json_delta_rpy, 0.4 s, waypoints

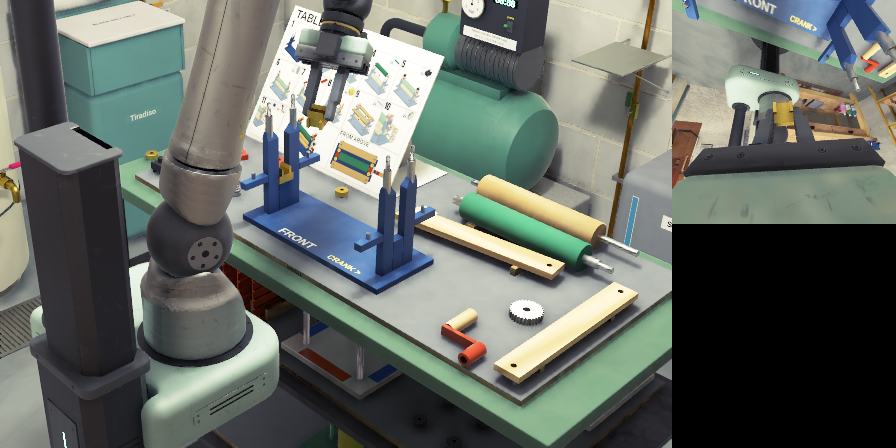R 354 77 284, -54 -22 -81, 42 -91 -3, 26. Base. Camera -645 -963 904, 62 61 -50, 71 -70 2

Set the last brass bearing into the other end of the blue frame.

{"arm": {"position": {"x": 64.9, "y": -106.4, "z": -8.5}, "rotation": {"roll": -4.3, "pitch": 6.0, "yaw": -22.5}, "grip": 0.00}, "base": {"forward": 0.0, "left": -0.1, "turn_left": 0.0}}
